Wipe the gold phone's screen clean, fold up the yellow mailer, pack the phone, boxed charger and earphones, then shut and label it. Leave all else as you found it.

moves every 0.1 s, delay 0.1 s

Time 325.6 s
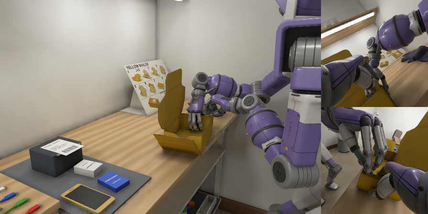C516 R549602518518598490452500412015t516534624i521558625m504570625r488578621e620569543 L557585514457576549550565442000t515458624i522449626m504451625r487449622e597593406

L500510500t502488495i498510496m500503498
Ri500498500 L499512500t503476488i497519491m501508496
L498513501t505469481i497525487m501512494
Lt505472482i497525487m501511494
Lt503480486i497520490m500510494
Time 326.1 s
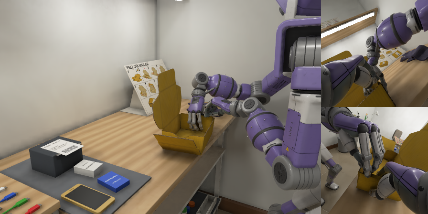C516 R549602517518598490452500412015t515534624i521558626m504570625r488578621e620569543 L558587513457576549550565443000t516449620i523447626m506450625r487449622e597593405

Lt504475483i497524488m499511494
hold
Rt501505498i500498499 L500505499t504477486i499525488m500510495
Rt501508497i499497499m500499500r500499500 L509495494t504481490i499522490m501508496
Rt501509497i499496499 L520487488t504484492i499520491
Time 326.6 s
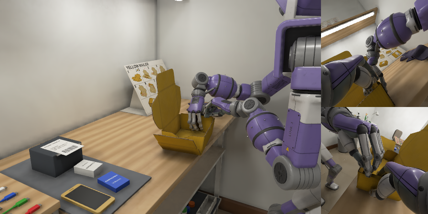C516 R549602518518598490452500412013t516536623i521558625m504570625r488578621e620569543 L558588513457576549550565442000t514449619i521447626m503451624r487449622e597593405

Rt501507498 L527493484t504485493i498517492m502506497
Rr500499500 L528509484500499500500t503486494i498516493m501505497e523496479
L520522488t503487494e516496479
L511527492t502492496i497511496m500504498
Rr500499500 L504518497t502500499i503509497m499502499
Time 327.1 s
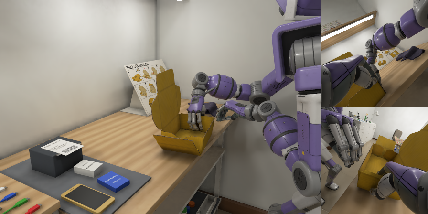C516 R549602517518598490452500412011t516538623i521558626m504570624r488577622e620569543 L571591506457576548551564443000t514451621i517445626m504451625r487449622e607592397

Lt501507501i503505499m499499501
L500501500t500507501
hold
L499500501500501499500
L496499510498506498500m500499500
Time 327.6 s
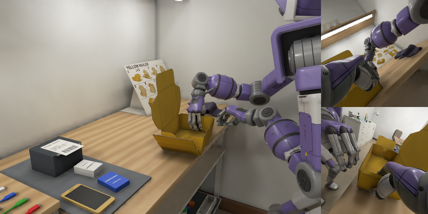C516 R549602517518598490452500412011t516538623i521558626m504570624r488576622e620569543 L571594505457577548551564443000t514456621i522449626m503451625r487449622e608591394

L494498517497510498500i500501500
L493498515498508499500
L493499508
Rt502507498i500495499m500499500r500499500 L493500504
Rt503509497i500494498 L492501503m500501500
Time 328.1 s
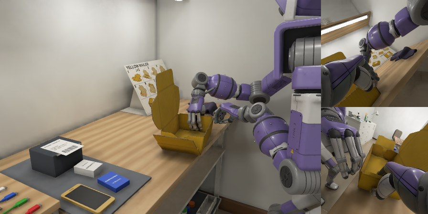C516 R549602518518598490452500413011t515538623i521558626m504569624r488576622e620569543 L568593511464579550545562436000t514457621i522449626m503450625r488452621e599592399

Rt504510496i500492497m500498499r500498500 L491501503
Rt504512496i500491497 L492501503t500502500
Rt505513495i500490496m500498499r500498500 L494501502m501501499
Rt505514494i499488496m500498500r500497500
hold
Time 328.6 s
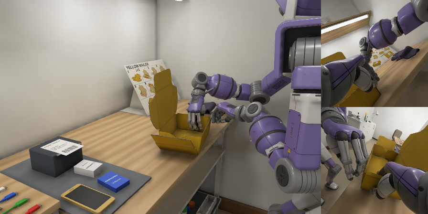C516 R548602518518598490451500413008t514540622i521558626m504567623r488573622e620569543 L566593512464579550545562436000t513457621i522450626m504451625r488455619e596592400

Rr500497500
Rt506514495i499486495m500499500 L499501500
Rr500497499 L505495495497503499500
L511488491495507498500
Rt505512496i500487496 L510486491493510498500
Rt504506498i500491497m500502501r499500501 L505486494490513497500
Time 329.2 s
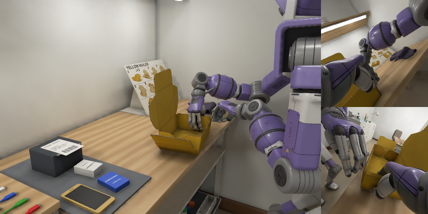C516 R549602518518598490452500412006t515541622i520559626m504565624r488569621e620569543 L568591510467581549543559432000t513457621i522450626m504451625r487449622e594592399

Rt504504499r499501501 L502487496489514497500
L501488496489514497500e460492512
Rt504506498r500499500 L500490497489514498500e459490513
Rt504506498i499492498 L497492499489514498500t500501501
L494494500489513498500
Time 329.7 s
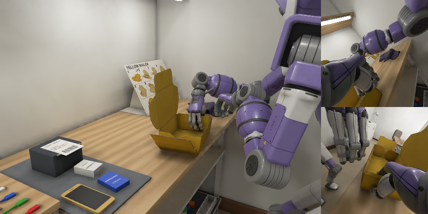C516 R549602517518598490452500412008t516539623i521558626m504567625r487569622e620569543 L570584507482591538526542413000t513457621i522450626m504451625r487449622e574589403

Rr500499500 L493496502489513499500
Rt503508497i500491497r500499500 L491497503489514500500
Rt503506498i500492497 L489499504489514500500
Rt503508497i499491497r500499500 L488500504489514500500
Rt503506498i499492497 L488500504489514500500
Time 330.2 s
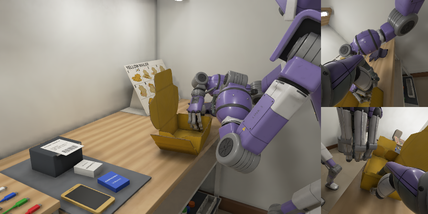C516 R549602517518598490452500412008t516539623i521558626m504567625r487567621e620569543 L566583508491597522502523403000t513457621i522450626m504450625r487449622e556581412

L489500505489513499500
Rr500499500 L489499504489512500500
L493499502494507500500
Rt503507498
Rt503506498r500499500
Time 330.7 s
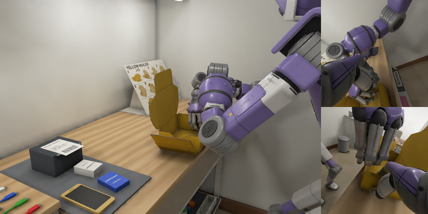C516 R549602518518598490452500412009t516539623i521558626m504567625r487566621e620569543 L561583509494600506480505402000t513457621i522450626m504450625r487449622e546572419

L500500501500500500500
hold
Rr500499500
Lt499513502i500494501m500496500r501496500
Lt499518502
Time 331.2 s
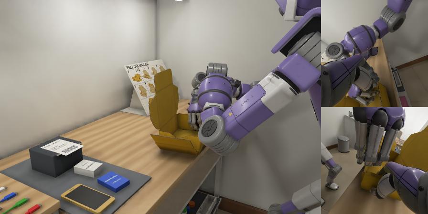C516 R549602517518598490452500412009t516539623i521558626m504567625r487565621e620569543 L561583509494600506480504402000t513458621i522450626m504450625r487449622e546572420

Lt499518502m501496500r501496500
Rt504508497i499491497r500499500 Lt499518501i499495501m501496500r500496500
Rt504510497i499490497m500499500 Lt498517500m500496500r500496500
Rt504511496 Lm500496500r499496500
Ri499489496r500498500 Lt499508500i499496501m500496500r499496500
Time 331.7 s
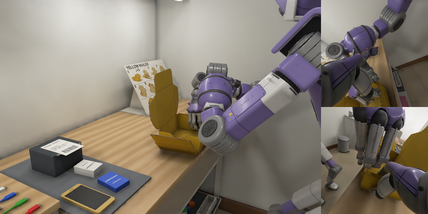C516 R549602517518598490452500412008t516539623i521558626m504567625r487565622e620569543 L561583509494600506480505402025t511486624i520449626m505443625r488442622e546572420

Rt504512495i499488496m500499499 Lt500504501m500495500r499496500
Rt504511496i499489496 Lt500503501m500495501r500497500
Rt504512495i500488496 Lt500504501i500496501m500494501
Rt504514495i500487496m500499500r500498499 Lt499505500i500496501m500494501
Rt504516494i499486495r500497499 Lt499505500i500496501m500494501
